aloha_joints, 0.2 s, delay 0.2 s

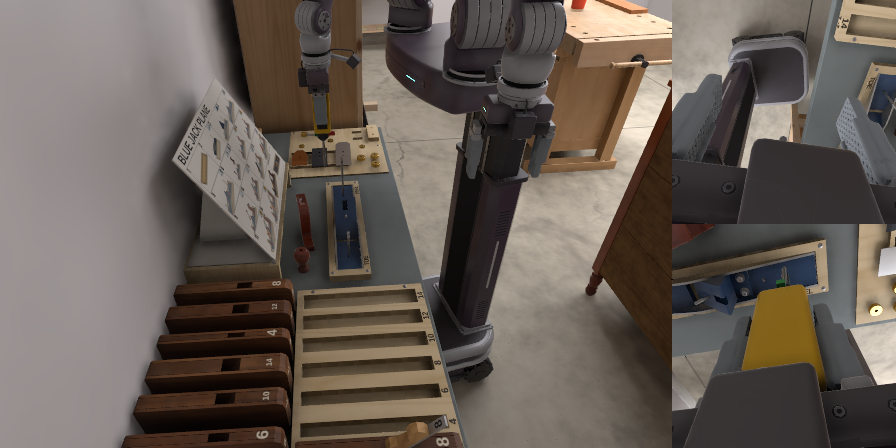R joints -32 20 32 103 0 26 44, 354 -3 264, -1 -1 -100, -20 -98 1, 46. L joints 75 6 23 127 1 25 -1, 131 445 322, 0 -1 -100, 96 -28 0, 94. Torso joints 932. Base. Camera 543 998 716, -16 -77 -62, -97 24 -5
[1.305, 0.098, 0.409, 2.211, 0.011, 0.431, -0.025, 1.00, -0.563, 0.356, 0.554, 1.793, -0.004, 0.451, 0.771, 0.49, 0.932, 0.000, 0.000, 0.000]

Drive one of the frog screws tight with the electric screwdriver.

[1.305, 0.096, 0.409, 2.214, 0.013, 0.432, -0.027, 1.00, -0.741, 0.519, 0.528, 1.629, 0.020, 0.470, 0.927, 0.39, 0.932, 0.000, 0.000, 0.000]
